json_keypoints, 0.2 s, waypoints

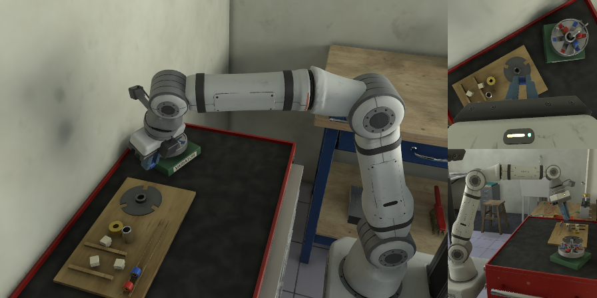R 616 103 136, 36 -16 -92, -41 -91 0, 14. Base. Camera 272 709 708, 21 -75 -62, -96 -28 0
{"arm": {"points": [573.0, 121.4, 246.6, 622.6, 118.1, 136.1, 608.7, 87.3, 135.9]}, "base": [0.0, 0.0, 0.000]}

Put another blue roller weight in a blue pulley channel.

{"arm": {"points": [599.8, 73.3, 263.5, 638.5, 67.0, 149.1, 623.3, 41.6, 149.2]}, "base": [-0.2, 0.1, 0.001]}
